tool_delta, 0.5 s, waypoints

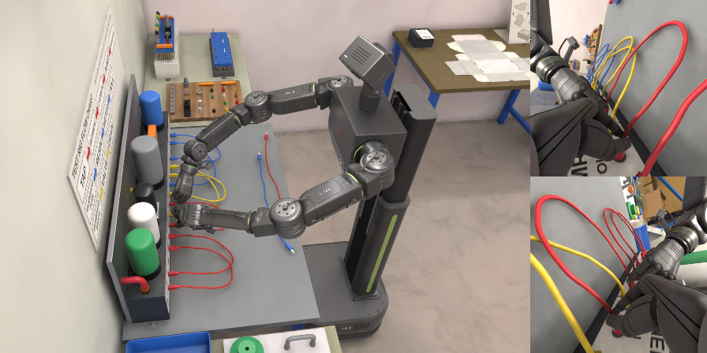R -273 1212 1112, -51 86 -8, 17 2 -98, 0, tips 16 34 104, 13 49 106, 5 37 55, -8 35 48, -19 34 44. L -259 1213 1007, -54 84 -2, 2 -1 -100, 0, tips 17 -35 104, 14 -49 107, 5 -38 53, -9 -36 47, -18 -35 43. Base. Camera 1279, 3 69 72, 100 -4 0

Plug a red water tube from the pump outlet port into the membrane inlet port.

R506504498501499501500t499520491i504477489m500501498r499501499l500501499 L505495498499500499501t499481491i505529487m500500500r500501500l500500500 B501500500
